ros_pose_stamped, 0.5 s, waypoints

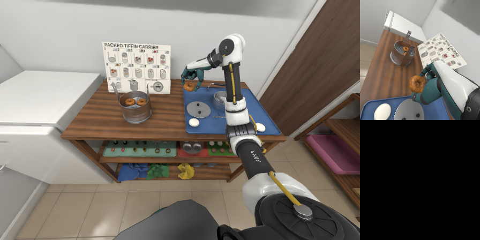R 563 -308 205, 5 16 -99, 79 60 13, 32, tips 16 14 125, 15 78 125, 7 44 66, -10 41 59, -22 41 53. Base. Head -25 40. Camera 136 -41 507, 60 -32 -73, -42 -91 6
pose: {position: {x: 0.5632, y: -0.3079, z: 0.2051}, orientation: {x: -0.438, y: -0.895, z: -0.081, w: 0.013}}
gripper: {position: 0.0321}
thumb: {thumb_x: 0.0156, thumb_y: 0.0142, thumb_z: 0.1246}
index: {index_x: 0.0147, index_y: 0.0783, index_z: 0.1252}
middle: {middle_x: 0.0065, middle_y: 0.0443, middle_z: 0.0665}
ring: {ring_x: -0.0097, ring_y: 0.0408, ring_z: 0.0590}
little: {little_x: -0.0216, little_y: 0.0407, little_z: 0.0534}
base: {forward: 0.0000, left: 0.0000, turn_left: 0.000}
head: {pan: -0.439, tilt: 0.699}

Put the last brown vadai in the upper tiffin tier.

pose: {position: {x: 0.6432, y: -0.2249, z: 0.2533}, orientation: {x: -0.511, y: -0.855, z: -0.087, w: 0.001}}
gripper: {position: 0.0167}
thumb: {thumb_x: 0.0146, thumb_y: 0.0202, thumb_z: 0.1246}
index: {index_x: 0.0157, index_y: 0.0730, index_z: 0.1254}
middle: {middle_x: 0.0066, middle_y: 0.0443, middle_z: 0.0664}
ring: {ring_x: -0.0098, ring_y: 0.0409, ring_z: 0.0589}
little: {little_x: -0.0213, little_y: 0.0407, little_z: 0.0532}
base: {forward: -0.0001, left: -0.0001, turn_left: 0.000}
